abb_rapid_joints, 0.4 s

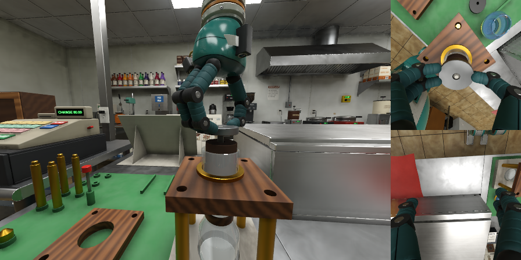R joints 104 89 -62 107 116 -109 -43, 377 -321 360, 0 0 -100, 0 100 0, 126, tips 0 -75 146, 12 74 147, -12 74 147. L joints 116 38 -82 96 -69 85 36, 401 -13 246, -1 0 -100, 70 -71 -1, 44, tips 0 32 130, 12 -29 130, -12 -29 130. Torso joints 480. Base. Head 5 7. Camera 200 8 276, 99 8 -13, 8 -100 0
T_ROB_R: MoveAbsJ [103.5,88.7,-62.0,106.5,115.9,-108.9,-42.8], vmax, fine, tool0;
T_ROB_R: g_MoveTo 126.1;
T_ROB_R: Set_thumb [0.0,-74.9,145.6];
T_ROB_R: Set_index [11.5,73.6,146.7];
T_ROB_R: Set_middle [-11.5,73.7,146.7];
T_ROB_L: MoveAbsJ [115.9,37.9,-82.0,96.0,-68.7,85.5,35.6], vmax, fine, tool0;
T_ROB_L: g_MoveTo 43.5;
T_ROB_L: Set_thumb [0.0,31.7,130.1];
T_ROB_L: Set_index [11.5,-28.9,130.5];
T_ROB_L: Set_middle [-11.5,-28.9,130.3];
Set_torso [480.2];
Set_base [0.0,0.0,0.0];
Set_head [4.7,7.4];

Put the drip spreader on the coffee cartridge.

T_ROB_L: MoveAbsJ [115.0,37.6,-82.5,96.4,-69.6,84.5,36.0], vmax, fine, tool0;
T_ROB_L: g_MoveTo 29.0;
T_ROB_L: Set_thumb [0.0,18.4,124.3];
T_ROB_L: Set_index [11.5,-17.8,126.5];
T_ROB_L: Set_middle [-11.5,-17.8,126.3];
